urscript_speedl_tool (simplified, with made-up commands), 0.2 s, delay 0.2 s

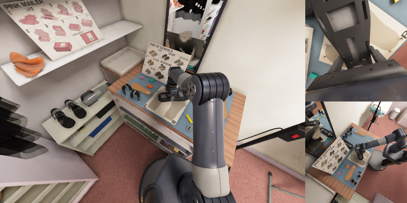R 137 620 510, 0 100 -1, 15 -1 -99, 80. Base. Camera 707, 0 81 59, 100 0 0

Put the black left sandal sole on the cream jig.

speedl(in_tool([-0.131, -0.069, 0.029, 0.03, 0.03, -1.25]), a=5)
rq_move(92)
set_base([0.000, 0.000, 0.00])
